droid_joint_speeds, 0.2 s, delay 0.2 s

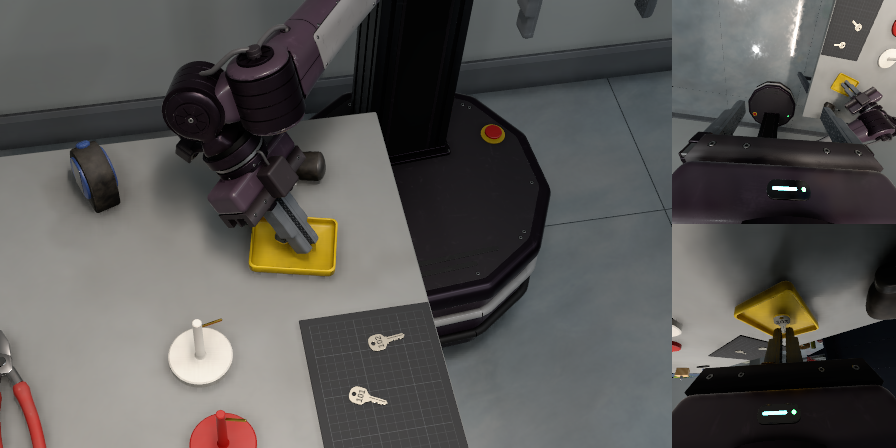R joints 22 -11 45 91 67 -108 27, 475 -352 29, 44 45 -78, -71 70 0, 5. L joints 130 -14 -118 61 -78 52 161, 505 -92 361, 0 0 -100, 0 -100 0, 110. Torso joints 811. Camera 1167 -551 1097, -54 19 -82, 26 96 4

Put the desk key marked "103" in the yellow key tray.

[0.01, 0.01, 0.01, -0.03, 0.04, 0.01, -0.05, 1.00, -0.01, 0.00, 0.00, 0.01, 0.01, -0.01, 0.01, 0.00, 0.005]
